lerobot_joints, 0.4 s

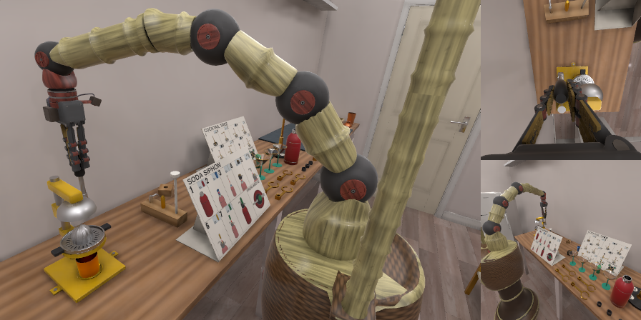R joints -14 37 13 55 0 75 -68, 761 178 328, 0 0 -100, -99 15 0, 26. Torso joints 300. Base. Camera 66 613 652, 35 -85 -39, -91 -41 7
{"j1.pos": -13.6, "j2.pos": 37.2, "j3.pos": 13.4, "j4.pos": 54.6, "j5.pos": 0.1, "j6.pos": 74.6, "j7.pos": -68.1, "grip.pos": 20, "t1.pos": 299.7, "forward.pos": 0.0, "left.pos": 0.0, "turn_left.pos": 0.0}

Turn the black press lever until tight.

{"j1.pos": -13.7, "j2.pos": 36.4, "j3.pos": 13.8, "j4.pos": 55.4, "j5.pos": -0.1, "j6.pos": 73.6, "j7.pos": -15.6, "grip.pos": 13, "t1.pos": 299.7, "forward.pos": 0.0, "left.pos": 0.0, "turn_left.pos": 0.0}
